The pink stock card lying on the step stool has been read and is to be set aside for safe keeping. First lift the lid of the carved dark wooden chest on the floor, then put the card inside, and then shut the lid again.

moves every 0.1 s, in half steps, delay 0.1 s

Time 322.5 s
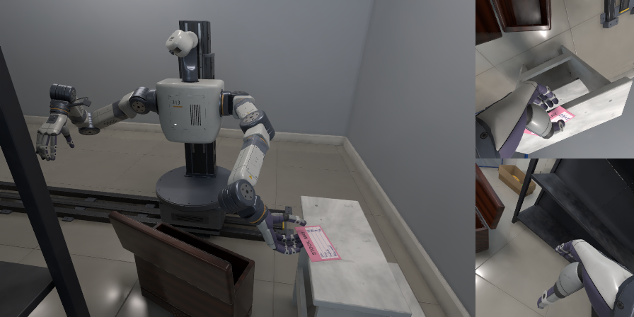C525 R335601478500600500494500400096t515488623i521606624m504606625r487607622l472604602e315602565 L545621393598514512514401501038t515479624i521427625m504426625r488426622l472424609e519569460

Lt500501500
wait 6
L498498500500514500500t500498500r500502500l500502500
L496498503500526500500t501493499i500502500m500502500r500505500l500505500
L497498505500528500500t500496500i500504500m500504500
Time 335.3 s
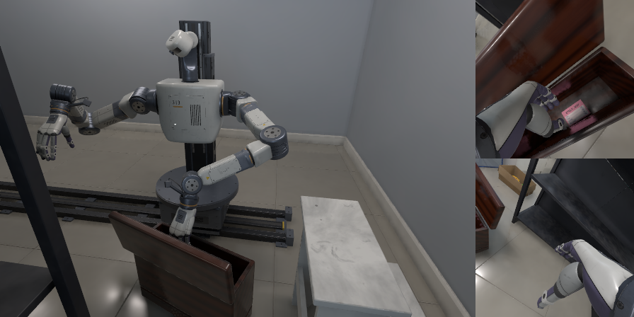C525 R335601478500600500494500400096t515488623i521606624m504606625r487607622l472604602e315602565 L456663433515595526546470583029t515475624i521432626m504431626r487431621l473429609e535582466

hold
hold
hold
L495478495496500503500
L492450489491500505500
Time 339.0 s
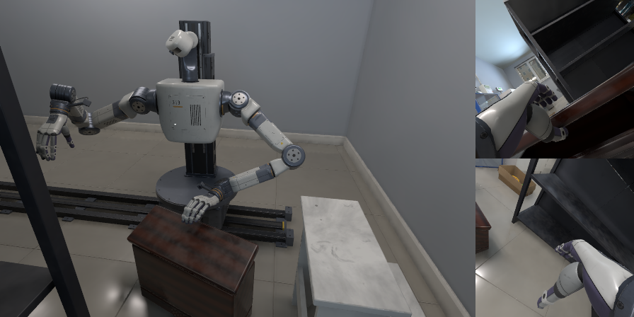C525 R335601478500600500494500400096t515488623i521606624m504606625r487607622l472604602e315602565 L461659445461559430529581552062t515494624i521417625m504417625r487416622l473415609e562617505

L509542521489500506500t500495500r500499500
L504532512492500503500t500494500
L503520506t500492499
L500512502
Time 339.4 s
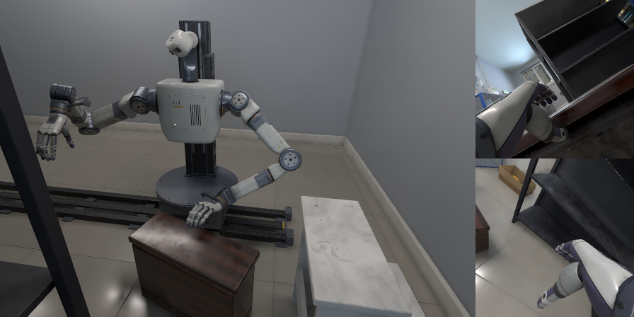C525 R335601478500600500494500400096t515488623i521606624m504606625r487607622l472604602e315602565 L462666448459553426526585546063t514494624i521416625m504416625r487416622l473414609e560621507

L500508502500500500500t501491499
L500506500t501492500l500499500
hold
L500502500t501492500
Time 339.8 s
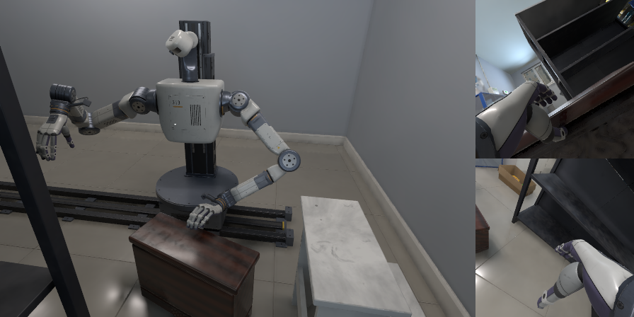C525 R335601478500600500494500400096t515488623i521606624m504606625r487607622l472604602e315602565 L462667448459553426526585546061t515492624i521416625m504416625r487416622l473413609e559622507

L500502500
L500504500t501492500
L500502500
L500504500t501491500
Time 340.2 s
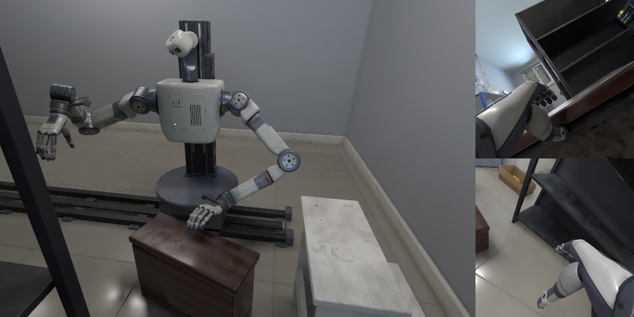C525 R335601478500600500494500400096t515488623i521606624m504606625r487607622l472604602e315602565 L462668448459553426526585546060t515492624i521416625m504416625r487416622l473413609e559622508

hold
L500504500498500500500t501491501
L500504500
hold
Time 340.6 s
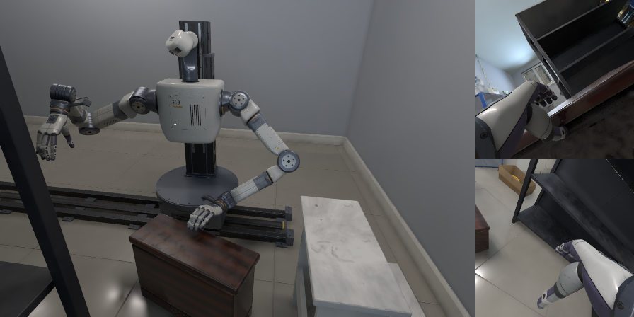C525 R335601478500600500494500400096t515488623i521606624m504606625r487607622l472604602e315602565 L462669448459552426526585546059t515490624i521416625m504416625r487416622l473413609e558622508

hold
L498500500
hold
Lt501494499
hold
L500502502t501496499i500499500m500499500r500499500
L503508506
L509508517t501500500i500497500m500497500r500497500l500497500
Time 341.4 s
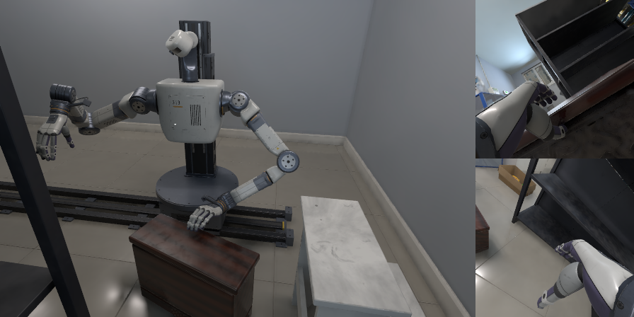C525 R335601478500600500494500400096t515488623i521606624m504606625r487607622l472604602e315602565 L462670449459552425526585545057t515488624i521416625m504416625r487415622l473413609e558623508

L517500530t501502500m500497500
L519482534t500508500i500496500m500495500r500496500l500499500
L516458526t499508500i500497500r500497500l500498499e529474508
L511440517t499509500i500495500m500495500r500495500l500496499e531468504
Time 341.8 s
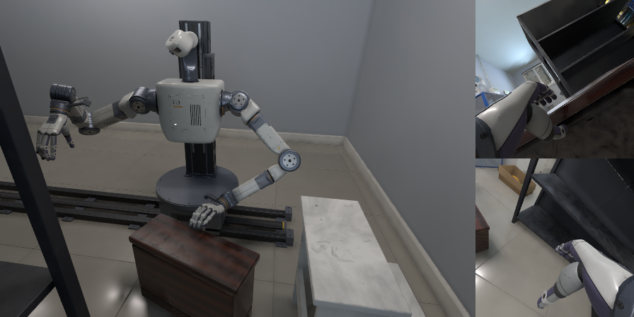C525 R335601478500600500494500400096t515488623i521606624m504606625r487607622l472604602e315602565 L465668454459552425526585545064t516491624i521412625m504412625r487412622l473411609e562620511

L510428513e533464505
L508426515t500506500i500495500m500495500r500495500l500496498e531466508
L508426515m500497500
L506434513t500504500i500497500m500497500r500496500l499495498
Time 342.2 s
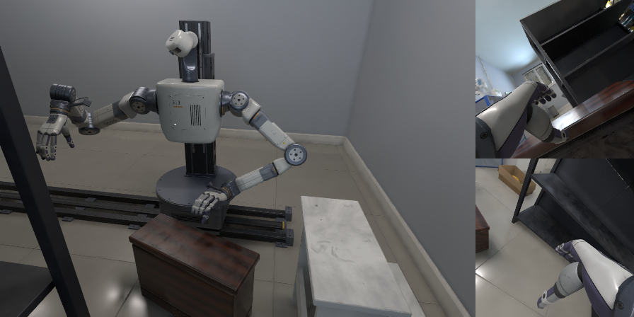C525 R335601478500600500494500400096t515488623i521606624m504606625r487607622l472604602e315602565 L467656457459552426526585546076t515499624i521408626m504408625r487407622l473408608e567615511

L505444509i500498500m500498500r500498500
L503464506
L502484502
L500496500
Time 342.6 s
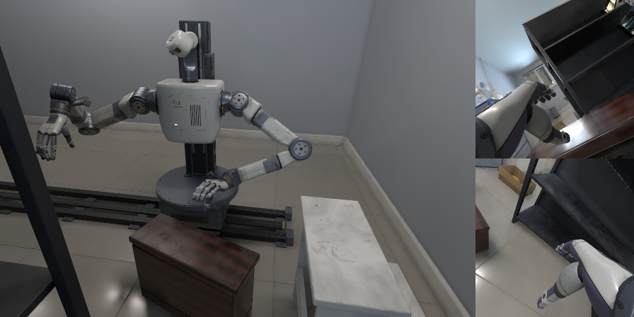C525 R335601478500600500494500400096t515488623i521606624m504606625r487607622l472604602e315602565 L468645459459553426526585546083t515502624i521404626m504404625r487404622l472403606e571610513

hold
hold
hold
hold
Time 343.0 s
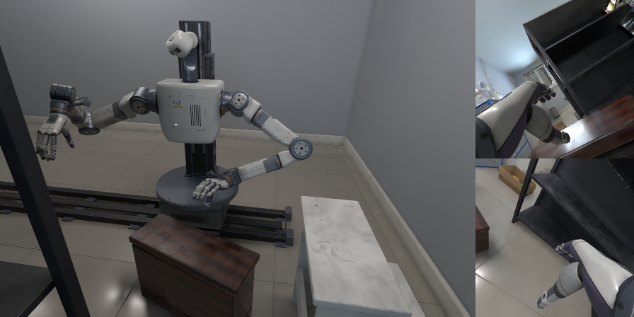C525 R335601478500600500494500400096t515488623i521606624m504606625r487607622l472604602e315602565 L468644459459552426526585546083t515503624i521404626m504404625r487404622l472403606e571610513

hold
hold
hold
hold
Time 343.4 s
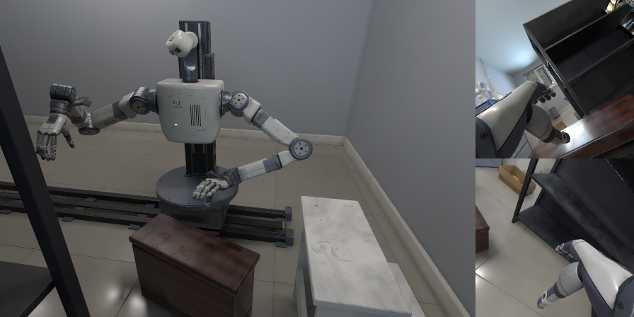C525 R335601478500600500494500400096t515488623i521606624m504606625r487607622l472604602e315602565 L468644459459552426526585545083t515503624i521404626m504404625r487404622l472403606e571610513

done
